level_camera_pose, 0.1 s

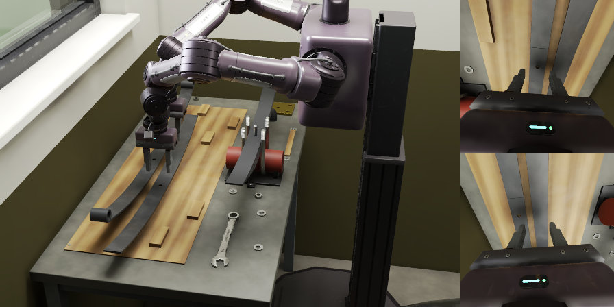R -196 879 1735, 1 100 0, 98 -1 -18, 50. L -214 904 1581, 0 100 0, -98 0 19, 50. Base. Camera 988, 0 48 88, 100 1 0
R451720684501600500598499482050 L446726645500600500402500519050 B500500500

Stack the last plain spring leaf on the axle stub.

R441724685500600500598500482050 L447726645
